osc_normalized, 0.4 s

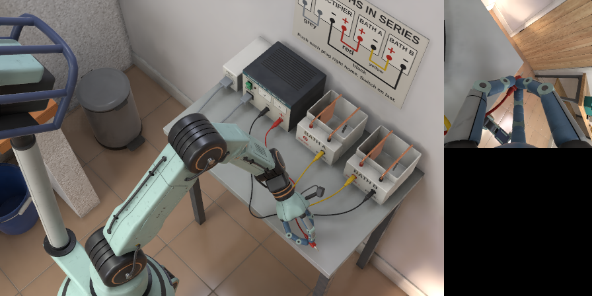R 401 -276 908, -9 -75 -66, -90 -23 38, 5, tips 0 -13 146, 3 2 144, -12 8 146. Base. Camera -132 -551 2391, 33 39 -86, 71 -70 -4

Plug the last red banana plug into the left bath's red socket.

[0.026, 0.107, 0.195, -0.054, 0.008, 0.440, 1.00, 0.000, 0.012, -0.001, 0.000, 0.000, 0.000, -0.003, -0.007, 0.005, 0.000, 0.000, 0.000]
